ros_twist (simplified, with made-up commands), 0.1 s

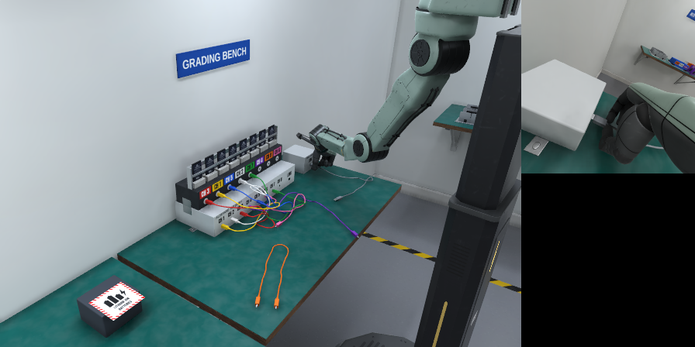R 641 -364 20, 21 1 -98, 3 -100 0, 0, tips 22 41 129, 25 67 131, 8 52 89, -13 49 80. Base. Camera -301 1133 860, 58 -68 -45, -75 -66 2

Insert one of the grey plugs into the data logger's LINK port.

twist: {linear: {x: 0.000, y: 0.000, z: 0.000}, angular: {x: 0.00, y: 0.00, z: 0.00}}
gripper: {position: 0.000}
thumb: {thumb_x: 0.001, thumb_y: 0.022, thumb_z: -0.012}
index: {index_x: 0.001, index_y: -0.023, index_z: -0.013}
middle: {middle_x: 0.000, middle_y: 0.000, middle_z: -0.010}
ring: {ring_x: 0.000, ring_y: 0.000, ring_z: -0.010}
cmd_vel: {linear: {x: 0.000, y: 0.000}, angular: {z: 0.00}}
